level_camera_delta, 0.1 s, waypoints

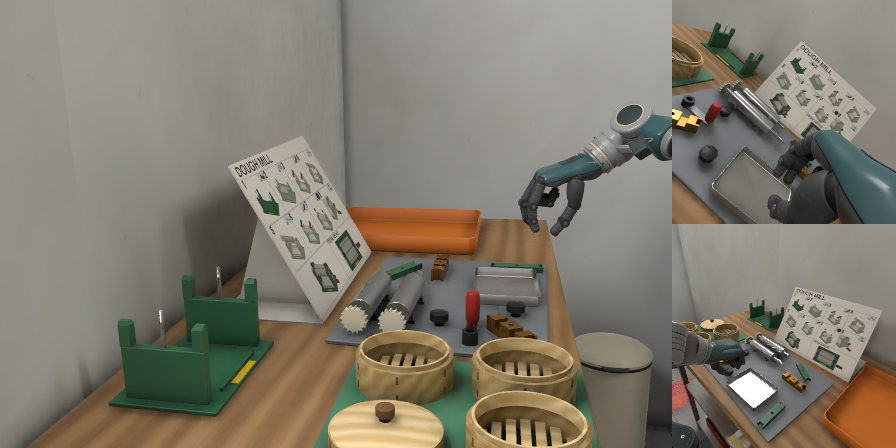R 356 294 1142, -23 97 2, -97 -23 11, 19, tips 16 30 124, 23 64 125, 6 64 124, -10 40 65, -22 40 59. Base. Camera 429, -1 24 97, 100 3 0

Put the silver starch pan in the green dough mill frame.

R516540516501509504504t499498501i501502500m500502501r500500502l500500501 B500499500
